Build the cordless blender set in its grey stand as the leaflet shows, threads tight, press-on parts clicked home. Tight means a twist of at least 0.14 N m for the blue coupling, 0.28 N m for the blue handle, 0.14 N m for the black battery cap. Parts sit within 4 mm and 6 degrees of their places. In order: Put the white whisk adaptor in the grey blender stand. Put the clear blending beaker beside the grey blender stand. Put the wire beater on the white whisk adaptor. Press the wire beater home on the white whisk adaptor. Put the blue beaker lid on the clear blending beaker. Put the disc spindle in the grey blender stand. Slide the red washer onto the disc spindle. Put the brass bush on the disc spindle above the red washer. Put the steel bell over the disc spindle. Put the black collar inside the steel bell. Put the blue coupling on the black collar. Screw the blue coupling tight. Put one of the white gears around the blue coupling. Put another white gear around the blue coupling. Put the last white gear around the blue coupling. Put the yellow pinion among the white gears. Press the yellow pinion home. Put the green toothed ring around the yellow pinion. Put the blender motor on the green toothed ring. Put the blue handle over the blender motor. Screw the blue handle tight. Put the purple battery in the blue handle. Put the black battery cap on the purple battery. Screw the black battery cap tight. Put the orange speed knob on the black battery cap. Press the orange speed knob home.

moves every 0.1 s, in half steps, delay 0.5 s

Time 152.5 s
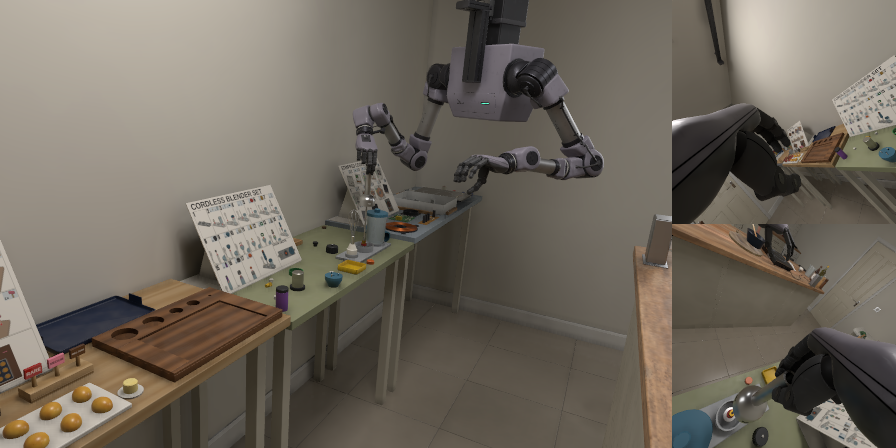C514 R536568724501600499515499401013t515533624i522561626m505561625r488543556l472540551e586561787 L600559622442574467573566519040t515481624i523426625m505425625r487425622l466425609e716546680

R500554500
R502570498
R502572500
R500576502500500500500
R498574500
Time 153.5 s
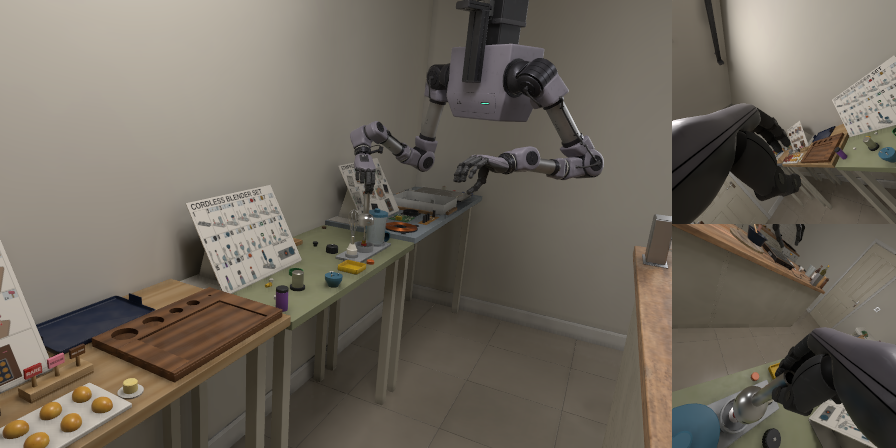C514 R535589725502600495515495401013t515533624i522561626m505561625r488543556l472540551e595562789 L599559622442574467573566519040t515481624i523426625m505425625r487425622l466425609e716546680

hold
R500500500
hold
hold
R500500500
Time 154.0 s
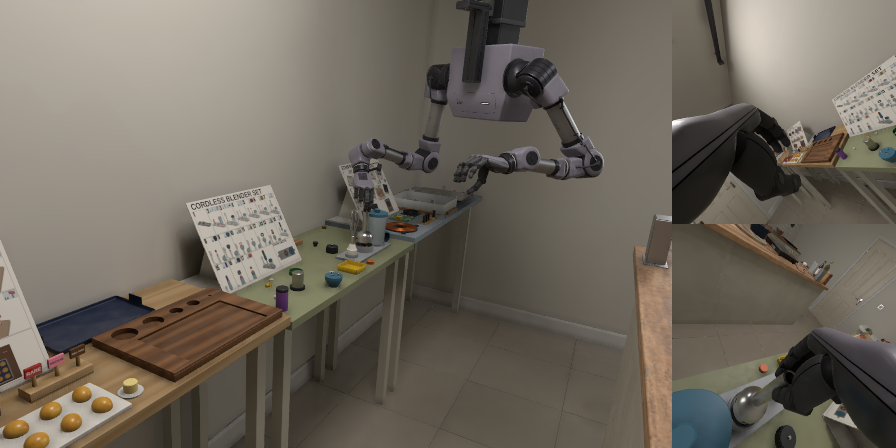C514 R536606725502600495515495401013t515533624i522561626m505561625r488543556l472540551e599563786 L599559622442574467573566519040t515481624i523426625m505425625r487425622l466425609e716546680

R498504500
R498506500t508538481m500481490
R498506500
R500506500
hold
R500504500
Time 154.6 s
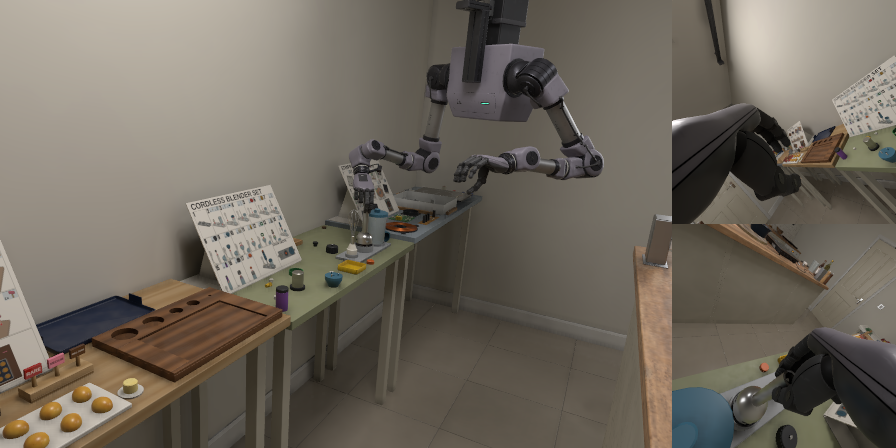C514 R536606725502600495514495401013t515533624i522561626m505561625r488543556l472540551e600563786 L599559622442574467573566519040t515481624i523426625m505425625r487425622l466425609e716546679

R500504500
R500504500
R500504500t504538480i498476489
R500506500
R500508500
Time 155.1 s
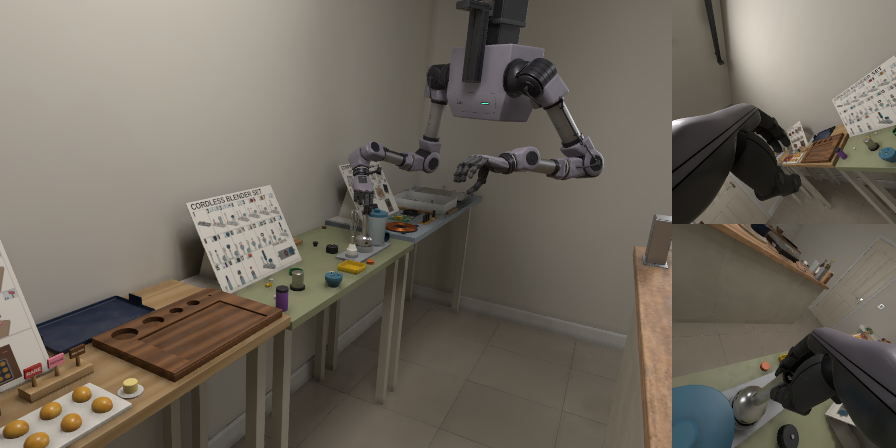C514 R535608725502600495514495401013t517533624i522561626m505561625r488543556l472540551e600563786 L599559622442574467573566519040t515481624i523426625m505425625r487425622l466425609e716546679

R500510500
R500510500
R500510500
R500510500
R500510500
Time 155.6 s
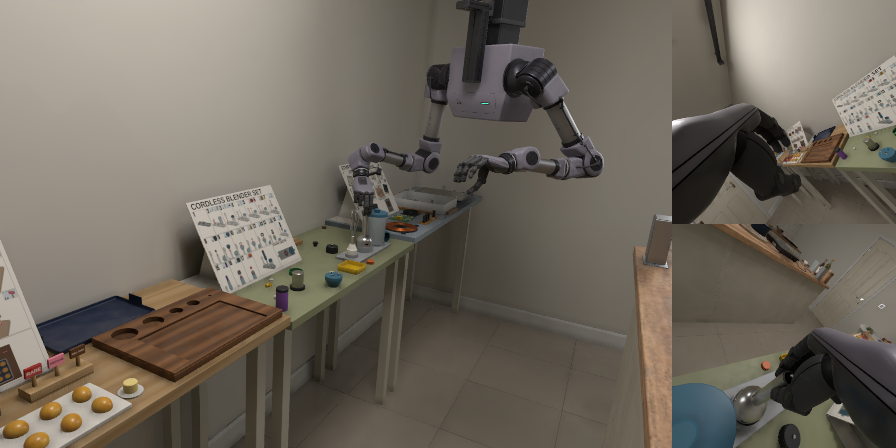C514 R535609725502600495514495401013t516533624i522561626m505561625r488543556l472540551e600563785 L599559622442574467573566519040t515481624i523426625m505425625r487425622l466425609e716546679

R500508500
R500506500
R500506500
hold
hold
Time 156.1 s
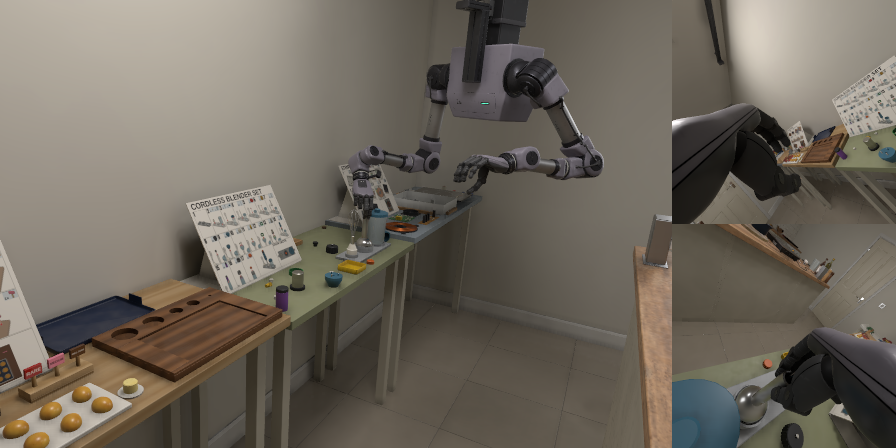C514 R535612725502600495514495401013t516533624i522561626m505561625r488543556l472540551e600563785 L599559622442574467573566519040t515481624i523426625m505425625r487425622l466425609e716546679

hold
Rt502520493i499488496m500491496
Rt500501500i500499500m500499500
Rt500499500i500501500m500501500
hold
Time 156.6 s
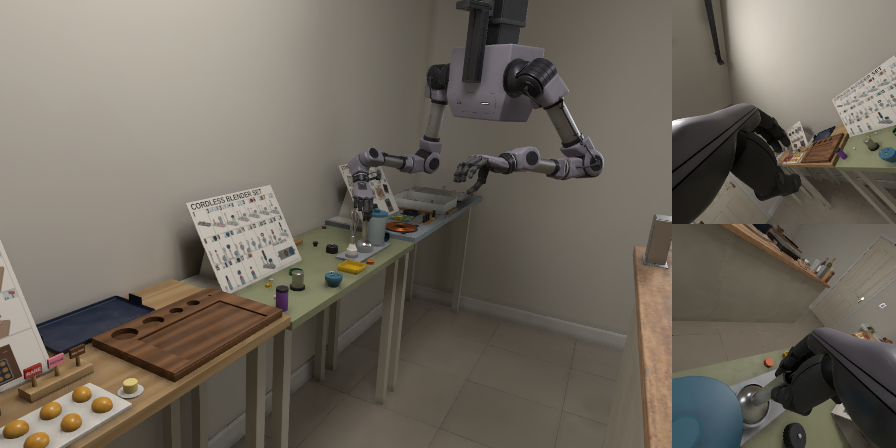C514 R535614725502600495514495401013t516533624i522561626m505561625r488543556l472540551e600563784 L599559622442574467573566519040t515481624i523426625m505425625r487425622l466425609e716546679

Rt500500499i500501499m500501499
hold
Rt500496500i500505500m500505500
Rt500493500i501508500m500508500r500498505l500499504
Rt499495500i500505500r500497506l501497505
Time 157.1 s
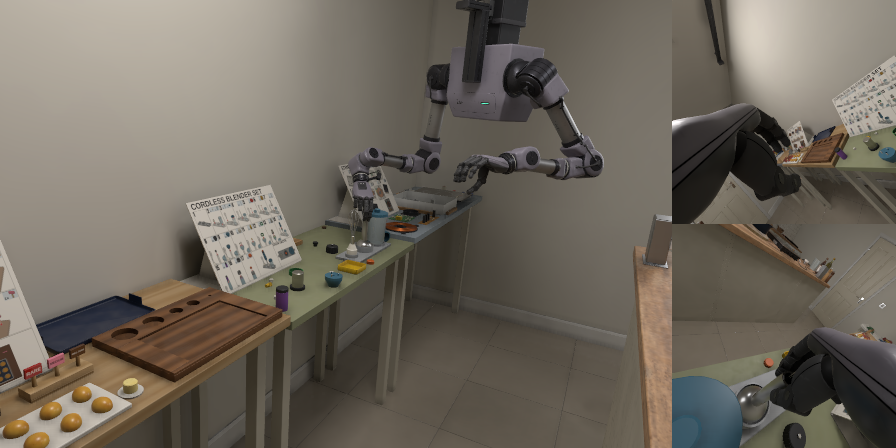C514 R535614725502600495514495401018t516530625i522563626m505562625r488543556l472540551e600563784 L599559622442574467573566519040t515481624i523426625m505425625r487425622l466425609e716546679

Ri500501500m500502500r500498508l501498506
R498484500t499500500m500499500l500499505
R496454499500502500500r500500504
R478452499500510498500t500497501i500503500m500502501
R447480499503522497500
R424498500503532497500t500498500m500502500
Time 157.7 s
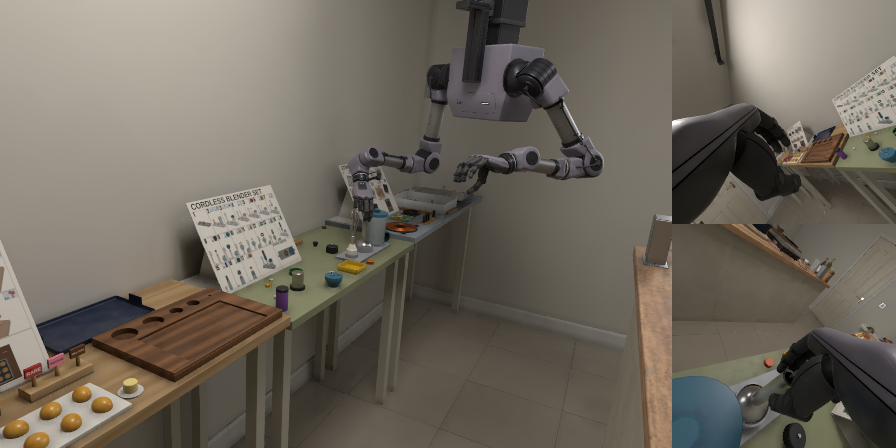C514 R535614725502600495514495401032t515524624i523570626m505571625r489540561l473538555e600563784 L599559622442574467573566519040t515481624i523426625m505425625r487425622l466425609e716546679

R417494505502536498500
R418490511502536498500
R417492515504536501500
R418498519504536501500
R421502524503536503500
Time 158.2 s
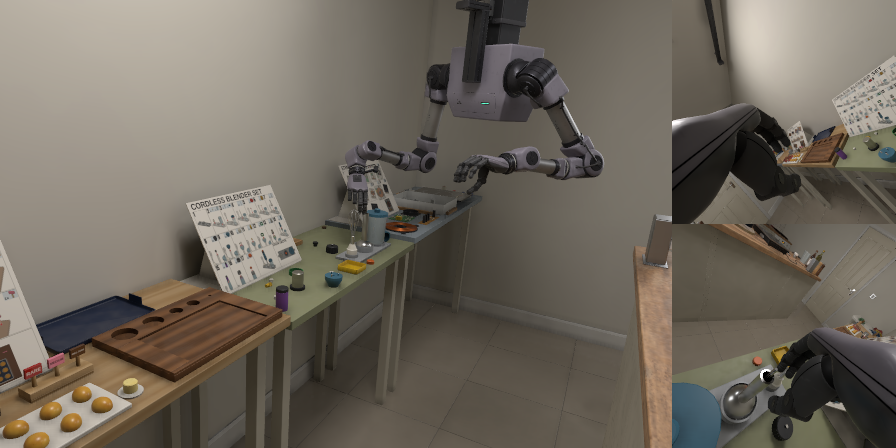C514 R526607724503600496500496400036t515521625i523572626m505572626r489540566l473538559e593563785 L599559622442574467573566519040t515481624i523426625m505425625r487425622l466425609e716546679

R424518529503534503500
R435546529503530503500
R445574527502528502500
R454588525501524504500
R461590522503520505500
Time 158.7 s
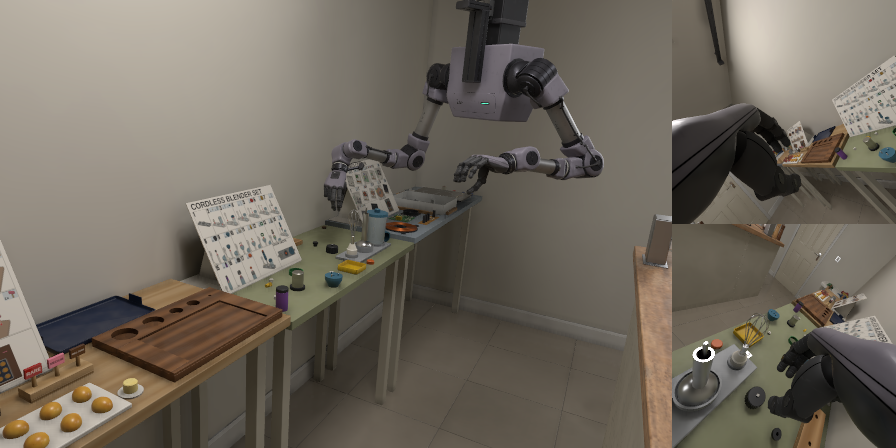C514 R506605728504600498470499405036t515521624i523572626m505572625r489540566l473538559e584561785 L599559622442574467573566519040t515481624i523426625m505425625r487425622l466425609e716546679

R469584520503516505500
R479572514501512504500
R488556510502508502500
R495538505502504502500
R498518502
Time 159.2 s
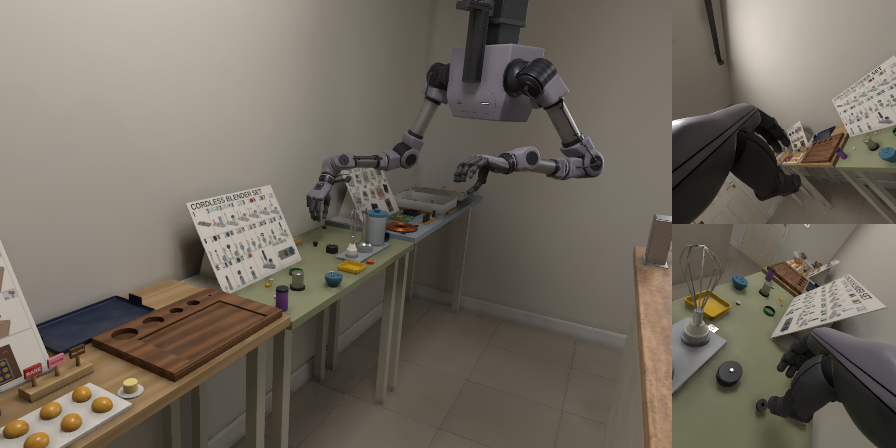C514 R490621736502600499447500415036t515521624i523572626m505572625r489540566l473538559e576559783 L599559622442574467573566519040t515481624i523426625m505425625r487425622l466425609e716546680

hold
hold
R507522495
R512542490t500502500i500497500m500498500
R510544492t500505500i499494500m500495500
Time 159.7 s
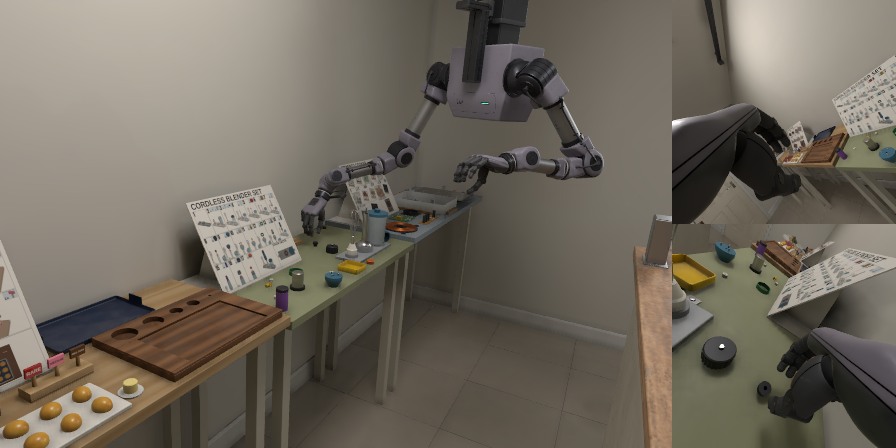C514 R486636739500600500440500420036t515521624i523572626m505572625r489540566l473538559e571557777 L599559622442574467573566519040t515481624i523426625m505425625r487425622l466425609e716546680

R503534497t500505500i499494500
R500520500t500505500i499494500m500495500
Rt500504500i499494500m500495500
Rt500504500i499494500m500495500
Rt500504500i499493500m500495500
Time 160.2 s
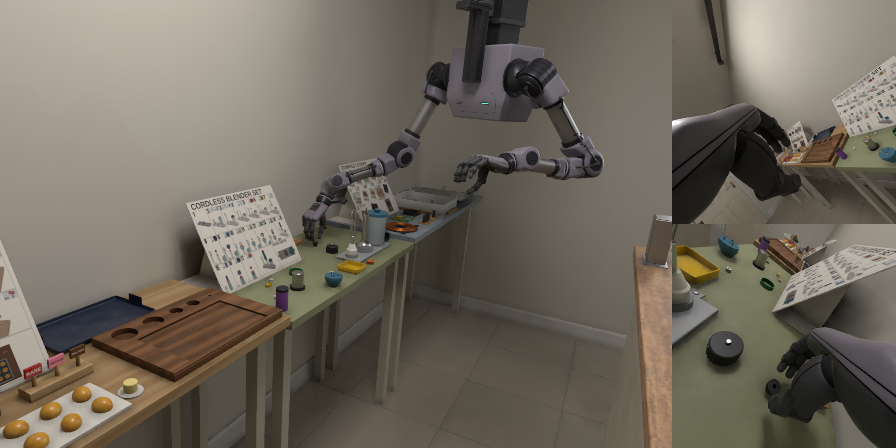C514 R487642737500600500440500420034t515522624i523571626m505571625r489540566l473538559e570557775 L600559622442574467573566519040t515481624i523426625m505425625r487425622l466425609e716546680

Rt500499500i500498499m500495500
Rm500495500
Rm500497500
Rt501511498i499494499m500498499r500500499
Rt502518495i499490498m500496497r500500497l500500497
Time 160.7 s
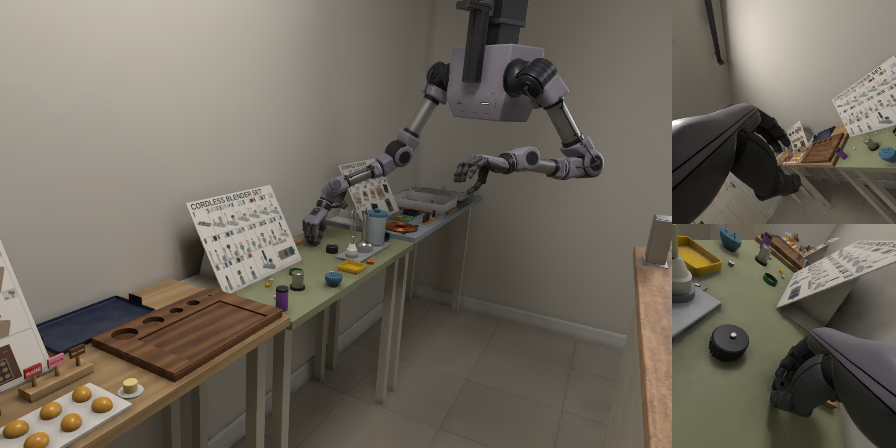C514 R487645737500600500440500420018t515529624i522561626m505562625r489540566l473538559e568556772 L599559622442574467573566519040t515481624i523426625m505425625r487425622l466425609e716546680

Rt501516496i499491498
Rt502516495i499490497m500494497r500500497
Rr500500497l500500498
R500496502l500500498
R499478512500498500500t502515496i499489496r500500497l500500498
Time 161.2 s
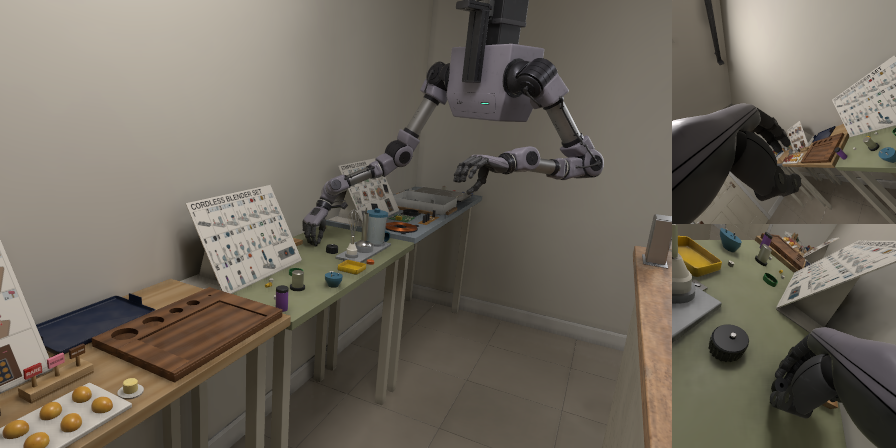C514 R487645737500600500440500420016t515529625i522559626m505559626r489540565l473538559e568556772 L599559622442574467573566519040t515481624i523426625m505425625r487425622l466425609e716546679

R501456525500496500500l500501498
R500438541500490500500r500501497l500501498
R499428551500486500500t502518495i499488496l500501498
R500424559498486498500t502520494m500493497r500501498
R502426560498486498500t503522493i499486495r500501499l500501499
